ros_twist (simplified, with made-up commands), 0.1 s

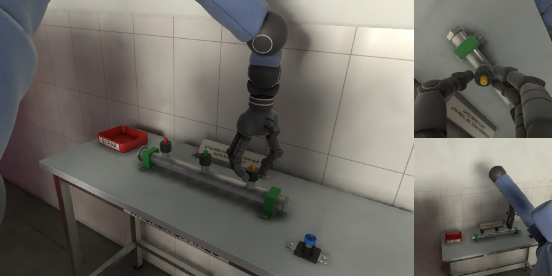R 464 -748 904, 0 1 -100, 2 100 1, 36, tips 0 -30 176, 15 28 178, -15 29 178. Base. Camera -159 -408 1293, 87 -29 -40, -30 -95 4

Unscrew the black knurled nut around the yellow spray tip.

twist: {linear: {x: -0.006, y: 0.000, z: -0.004}, angular: {x: -0.04, y: 0.00, z: -1.87}}
gripper: {position: 0.036}
thumb: {thumb_x: 0.000, thumb_y: 0.000, thumb_z: 0.000}
index: {index_x: 0.000, index_y: 0.000, index_z: 0.000}
middle: {middle_x: 0.000, middle_y: 0.000, middle_z: 0.000}
cmd_vel: {linear: {x: 0.000, y: 0.000}, angular: {z: 0.00}}
